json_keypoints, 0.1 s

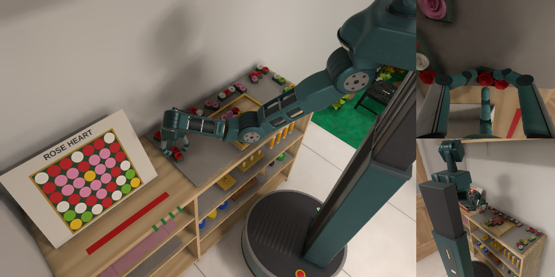R 586 158 806, 0 0 -100, -67 75 0, 36, tips 0 -27 152, 22 13 153, -23 13 152. Base. Camera 129 765 1731, 29 -58 -76, -89 -45 0
{"arm": {"points": [586.4, 158.5, 926.4, 605.0, 137.3, 806.4, 567.7, 179.2, 806.4], "thumb": [0.0, -26.9, 152.4], "index": [22.4, 12.9, 152.5], "middle": [-22.9, 13.2, 152.3]}, "base": [0.0, 0.0, 0.000]}

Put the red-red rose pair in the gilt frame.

{"arm": {"points": [586.5, 158.5, 925.0, 602.2, 140.6, 805.0, 570.8, 175.8, 804.9], "thumb": [0.0, -21.9, 152.4], "index": [17.4, 9.9, 152.5], "middle": [-18.9, 11.2, 152.3]}}
